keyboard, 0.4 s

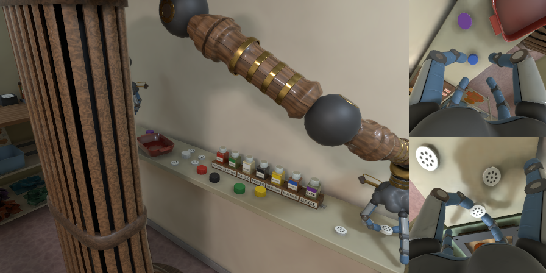R 604 641 731, 1 100 0, 99 -1 -17, 33, tips 0 -26 163, 126 0 172, 0 27 163, -126 0 172. L -441 495 1569, 0 100 0, 77 0 -64, 75, tips 0 47 179, 47 0 179, 0 -47 179, -47 0 179. Base. Camera 1531, 0 39 92, 100 -1 0

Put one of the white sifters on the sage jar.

R> a49 r69 w55 q22 x15 index -6 0 3 ring 6 0 3
